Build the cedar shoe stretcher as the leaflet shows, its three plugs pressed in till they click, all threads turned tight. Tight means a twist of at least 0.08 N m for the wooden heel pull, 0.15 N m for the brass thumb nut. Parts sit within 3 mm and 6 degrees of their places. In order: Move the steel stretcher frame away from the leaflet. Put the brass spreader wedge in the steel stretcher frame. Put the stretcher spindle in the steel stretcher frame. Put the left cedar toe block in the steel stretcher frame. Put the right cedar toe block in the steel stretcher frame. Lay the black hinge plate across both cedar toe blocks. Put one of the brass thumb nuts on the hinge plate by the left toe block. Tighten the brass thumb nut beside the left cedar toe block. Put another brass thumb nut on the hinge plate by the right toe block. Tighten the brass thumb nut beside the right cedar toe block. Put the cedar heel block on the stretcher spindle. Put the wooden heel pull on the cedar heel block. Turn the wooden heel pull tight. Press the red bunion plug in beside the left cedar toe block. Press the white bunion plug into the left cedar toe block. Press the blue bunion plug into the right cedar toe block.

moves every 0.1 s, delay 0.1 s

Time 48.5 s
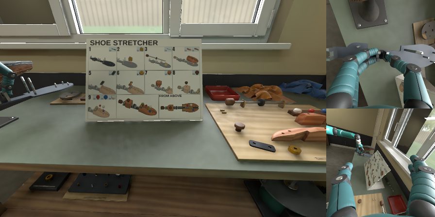C528 R583450330405507531527466590126t500425646i512574647m488574647e622498260 L389530319479594528534481592017t500519645i512486646m488484645e370481235 E493528

L492497462501515500500
L496498469501516500500
L500499478500517499500
L505500487500517499500
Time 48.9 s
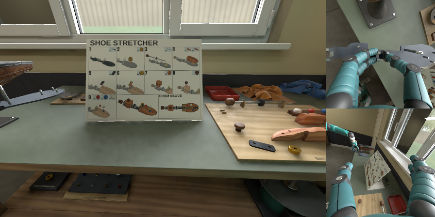C528 R583450330405507531527466590126t500425646i512574647m488574647e622498260 L387530305487594532555480581017t500519645i512486646m488484645e363472219 E493528

L510501495500517500500
L514501500500517500500
L518502504500517499500
L522502508500517499500
